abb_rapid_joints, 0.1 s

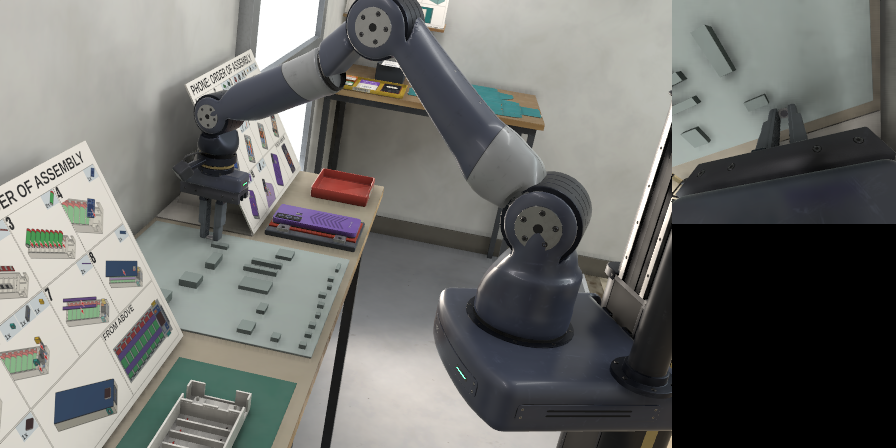R joints 36 58 63 0 59 -100, 518 -333 13, 0 0 -100, 90 -44 0, 14. Torso joints 525. Base. Camera 589 927 584, -21 -90 -39, -98 17 14
MoveAbsJ [36.0,57.9,62.9,-0.2,59.3,-99.9], vmax, fine, tool0;
g_MoveTo 14.2;
Set_torso [524.9];
Set_base [0.0,0.0,0.0];

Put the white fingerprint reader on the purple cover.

MoveAbsJ [36.0,57.7,63.0,-0.2,59.4,-99.9], vmax, fine, tool0;
g_MoveTo 9.7;
